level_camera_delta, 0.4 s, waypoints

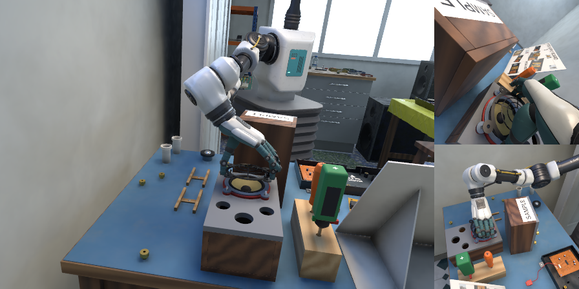R 94 313 642, 6 99 -8, 99 -7 -12, 96, tips -3 -9 119, 21 121 114, 5 104 125, -13 105 122, -28 117 93. Base. Camera 456, 2 36 93, 100 -7 0

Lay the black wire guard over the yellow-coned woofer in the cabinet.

R501508500497501501495t500509502i500500500m500496500r500495501l500502498 B500500500
